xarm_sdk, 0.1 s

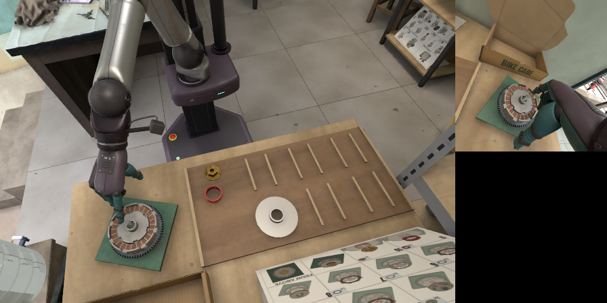R 597 -253 114, 6 -3 -100, 88 -46 7, 70, tips 15 -11 123, 15 104 124, 6 44 74, -10 40 66, -22 39 59. Camera 911 -68 689, -53 11 -84, 29 95 -6
arm.set_servo_cartesian([596.8, -252.7, 113.9, 175.9, -0.2, 62.4])
arm.set_gripper_position(622)
arm.move_thumb(15.1, -11.3, 123.3)
arm.move_index(15.1, 104.1, 124.2)
arm.move_middle(6.2, 43.7, 74.0)
arm.move_ring(-10.1, 40.2, 65.7)
arm.move_little(-21.6, 38.9, 59.3)

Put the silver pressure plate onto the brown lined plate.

arm.set_servo_cartesian([598.6, -248.0, 114.0, 175.9, -1.0, 62.3])
arm.set_gripper_position(611)
arm.move_thumb(14.8, -4.7, 123.6)
arm.move_index(14.8, 100.0, 124.2)
arm.move_middle(6.2, 43.7, 74.1)
arm.move_ring(-10.2, 40.2, 65.8)
arm.move_little(-21.4, 39.0, 58.7)
